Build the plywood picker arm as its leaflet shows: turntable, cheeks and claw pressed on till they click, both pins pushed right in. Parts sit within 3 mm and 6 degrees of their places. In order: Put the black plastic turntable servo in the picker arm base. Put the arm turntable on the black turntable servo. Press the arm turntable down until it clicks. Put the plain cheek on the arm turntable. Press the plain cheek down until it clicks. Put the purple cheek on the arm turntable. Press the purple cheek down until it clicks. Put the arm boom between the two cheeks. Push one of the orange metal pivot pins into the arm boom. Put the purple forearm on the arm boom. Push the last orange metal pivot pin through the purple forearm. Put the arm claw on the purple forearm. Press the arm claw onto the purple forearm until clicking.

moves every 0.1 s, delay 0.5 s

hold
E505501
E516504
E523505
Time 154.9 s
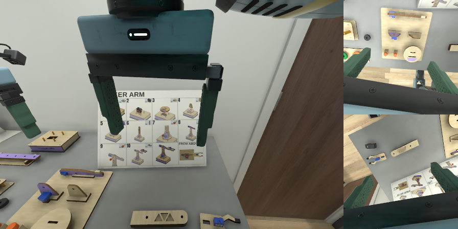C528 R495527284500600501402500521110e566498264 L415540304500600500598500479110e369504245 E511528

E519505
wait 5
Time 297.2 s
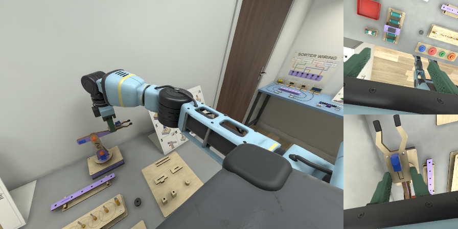C535 R432595358497600499557501418036e503547326 L371543234500600500581500559110e393497160 E463535

hold
hold
hold
R500498500
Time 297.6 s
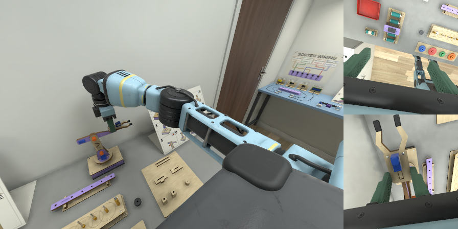C535 R432595358496600499557501418036e504547327 L371543234500600500581500559110e393497160 E463535

R500492501
R500484501500501500500
R501476500
R502472499502500501500
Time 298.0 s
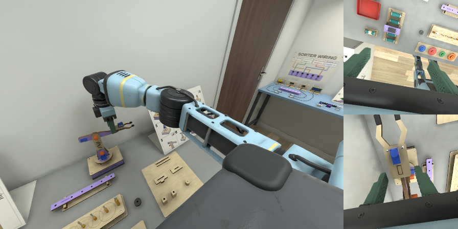C535 R432595358496600499558501418052e504547327 L371543234500600500581500559110e393497160 E463535

R504469498506500504500e520483513
R507469497510500507500e531483520
R508478495512501508504
R507493493514501510500
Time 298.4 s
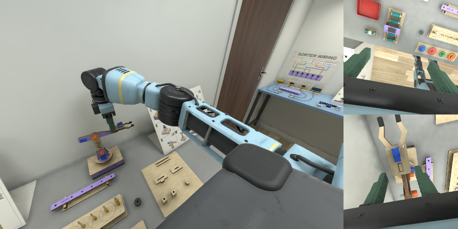C535 R432587358496600499557502418052e503544326 L371543234500600500581500559110e393497160 E463535

R506505492516500510500
R507507492516500511500
R506506493519500513500
R505506495525501516500
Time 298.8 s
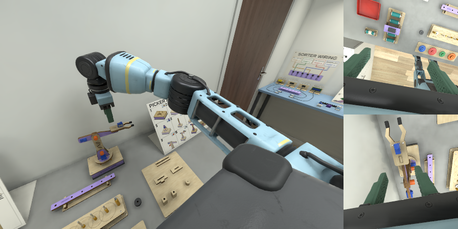C535 R434576356485598516555521419056e515538333 L372543234500600501581500559110e393497160 E463535

R503507495528501519500e522507507
R502507495528500519500e515506504
R502509495527500518500e506513502
R503517492526501518500e499525501
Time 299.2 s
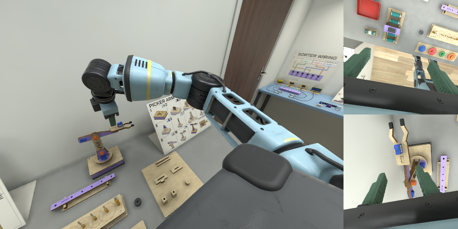C535 R437578353468584543547554430056e529540339 L372543234500600500581500559110e393497160 E463535

R506526488526501517500e493535499
R505529488526501517500e488540496
R504532491525501517500e484543492
R500526497518500513500e486533492
